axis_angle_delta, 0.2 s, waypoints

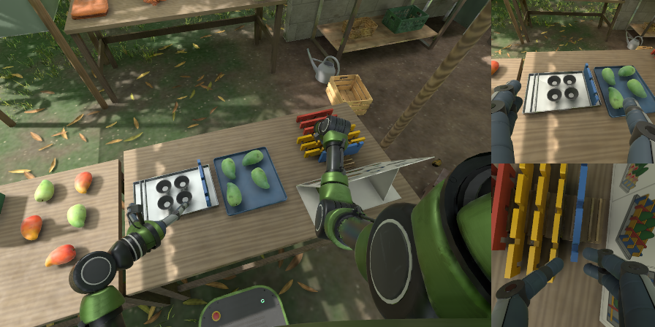R 613 -529 137, 2 -37 -93, -98 -21 6, 24, tips 0 -21 146, 12 21 147, -12 21 146. L 422 150 318, 81 -14 -57, -17 -98 0, 126, tips 0 75 145, 12 -74 147, -12 -74 147. Base. Head -16 57. Camera 100 -20 959, 53 -15 -84, -27 -96 0

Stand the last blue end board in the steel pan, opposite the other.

right position: -0.2 -6.2 -0.3; rotation: -0.24 -0.30 -0.92 9.7; gripper: 2.4; thumb: 0.0 0.0 0.0; index: 0.0 0.0 0.0; middle: 0.0 0.0 0.0
left position: 0.0 0.0 0.0; rotation: -0.92 -0.21 0.33 0.1
base: 0.0 0.0 0.0
